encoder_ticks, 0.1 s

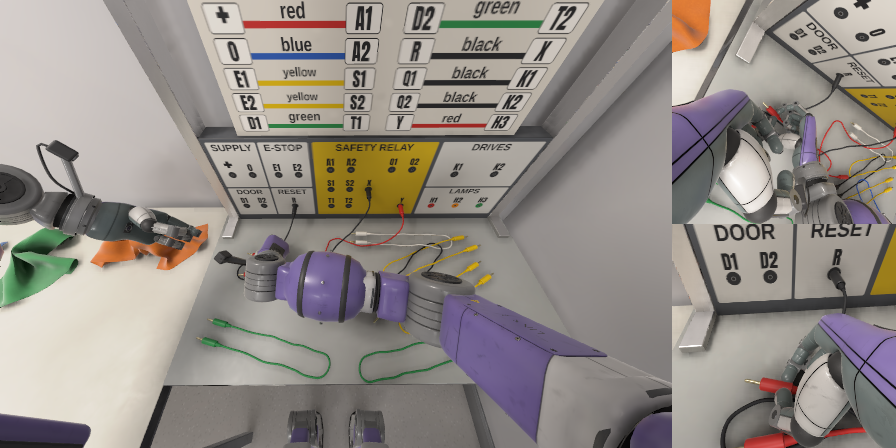R joints 60 -1 -84 84 -2 -73 121, 438 202 826, 14 52 -85, 93 -35 -6, 1, tips 18 35 107, 19 57 109, 6 45 63, -10 44 58. L joints 12 72 4 108 112 -71 70, 377 261 1021, -20 -94 -26, -54 -12 84, 11, tips 17 -29 107, 17 -66 108, 7 -44 74, -10 -40 66. Torso joints 478. Base. Head 0 52. Camera 138 0 1361, 62 0 -79, 0 -100 0
2731,2033,1094,3000,2023,1218,3424,1,18,35,107,19,57,109,6,45,63,-10,44,58,2185,2869,2098,3281,3326,1237,2843,11,17,-29,107,17,-66,108,7,-44,74,-10,-40,66,478,0,0,2048,2048,2640

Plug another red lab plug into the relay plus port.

2755,2052,1133,3088,2073,1132,3412,0,20,54,95,23,38,96,6,45,63,-10,44,56,2187,2869,2096,3281,3325,1237,2843,11,17,-28,106,17,-66,108,7,-44,74,-10,-40,66,478,0,0,2048,2048,2639
